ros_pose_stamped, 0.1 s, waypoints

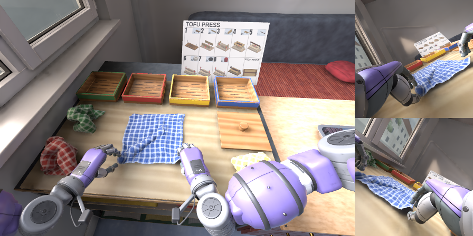R 403 -15 46, 48 20 -85, 85 14 51, 21, tips 15 29 124, 21 65 126, 4 65 126, -13 65 122. L 398 210 47, 47 -26 -84, -85 12 -51, 21, tips 15 -29 124, 21 -65 125, 4 -65 125, -13 -65 121. Base. Head 0 50. Camera 173 0 539, 64 0 -77, 0 -100 0
right_pose: {position: {x: 0.4033, y: -0.0147, z: 0.0460}, orientation: {x: 0.613, y: 0.742, z: 0.238, w: 0.127}}
right_gripper: {position: 0.0206}
right_thumb: {thumb_x: 0.0151, thumb_y: 0.0289, thumb_z: 0.1244}
right_index: {index_x: 0.0211, index_y: 0.0646, index_z: 0.1257}
right_middle: {middle_x: 0.0040, middle_y: 0.0645, middle_z: 0.1256}
right_ring: {ring_x: -0.0126, ring_y: 0.0645, ring_z: 0.1219}
left_pose: {position: {x: 0.3982, y: 0.2102, z: 0.0466}, orientation: {x: -0.611, y: 0.741, z: -0.259, w: 0.101}}
left_gripper: {position: 0.0207}
left_thumb: {thumb_x: 0.0148, thumb_y: -0.0289, thumb_z: 0.1240}
left_index: {index_x: 0.0209, index_y: -0.0646, index_z: 0.1249}
left_middle: {middle_x: 0.0041, middle_y: -0.0648, middle_z: 0.1250}
left_ring: {ring_x: -0.0130, ring_y: -0.0646, ring_z: 0.1214}
base: {forward: 0.0000, left: 0.0000, turn_left: 0.000}
head: {pan: 0.002, tilt: 0.872}

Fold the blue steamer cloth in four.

right_pose: {position: {x: 0.4040, y: -0.0350, z: 0.0727}, orientation: {x: 0.574, y: 0.780, z: 0.234, w: 0.083}}
right_gripper: {position: 0.0209}
right_thumb: {thumb_x: 0.0148, thumb_y: 0.0282, thumb_z: 0.1245}
right_index: {index_x: 0.0212, index_y: 0.0646, index_z: 0.1258}
right_middle: {middle_x: 0.0040, middle_y: 0.0652, middle_z: 0.1247}
right_ring: {ring_x: -0.0125, ring_y: 0.0646, ring_z: 0.1218}
left_pose: {position: {x: 0.3995, y: 0.2140, z: 0.0742}, orientation: {x: -0.615, y: 0.755, z: -0.220, w: 0.068}}
left_gripper: {position: 0.0206}
left_thumb: {thumb_x: 0.0149, thumb_y: -0.0277, thumb_z: 0.1239}
left_index: {index_x: 0.0208, index_y: -0.0650, index_z: 0.1250}
left_middle: {middle_x: 0.0044, middle_y: -0.0654, middle_z: 0.1248}
base: {forward: 0.0000, left: -0.0008, turn_left: 0.000}
head: {pan: -0.011, tilt: 0.874}
